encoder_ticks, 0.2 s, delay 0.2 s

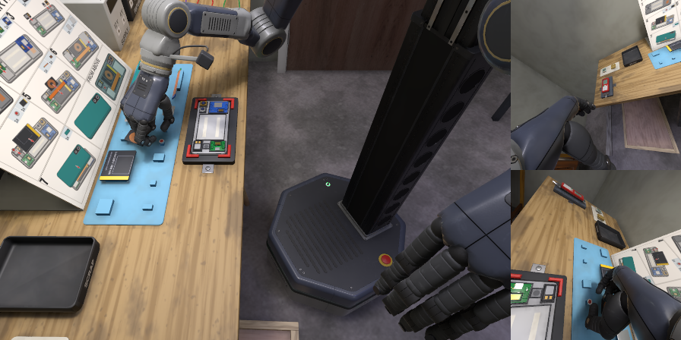R joints 39 28 -49 100 32 -81 -13, 504 -141 880, 0 0 -100, 84 54 0, 9, tips 18 30 106, 18 64 108, 7 44 74, -10 40 66, -21 39 59. L joints -95 -67 145 125 80 -114 19, 334 359 1117, 0 0 -100, -100 0 0, 96, tips 15 12 123, 21 -106 124, 4 -106 125, -13 -107 122, -28 -104 102. Torso joints 588. Base. Camera 536 389 1420, -26 -53 -81, -89 45 -1
2490,2364,1486,3183,2413,1129,1897,9,18,30,106,18,64,108,7,44,74,-10,40,66,-21,39,59,969,1291,3694,3465,2953,755,2261,96,15,12,123,21,-106,124,4,-106,125,-13,-107,122,-28,-104,102,588,0,0,2048

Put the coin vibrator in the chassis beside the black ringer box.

2494,2349,1482,3173,2404,1146,1885,9,18,30,107,18,64,108,6,44,73,-10,40,66,-21,39,59,969,1291,3694,3465,2953,755,2260,96,15,12,123,21,-106,124,4,-106,125,-13,-107,122,-28,-104,102,588,0,0,2048
